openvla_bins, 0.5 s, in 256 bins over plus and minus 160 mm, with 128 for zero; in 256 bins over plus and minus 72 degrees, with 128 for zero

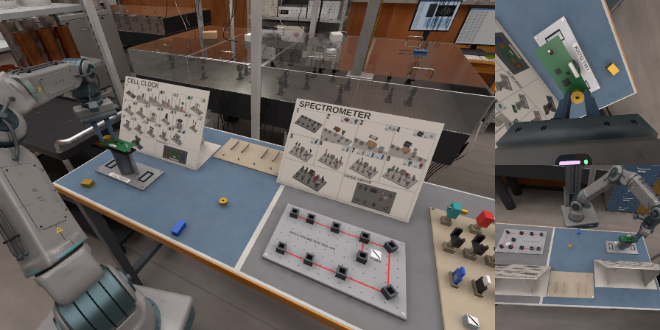R -497 -101 849, 1 78 62, -77 40 -49, 24. Base. Camera 595, -1 -78 -62

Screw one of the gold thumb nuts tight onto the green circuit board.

129 128 128 128 122 123 87 128 128 128
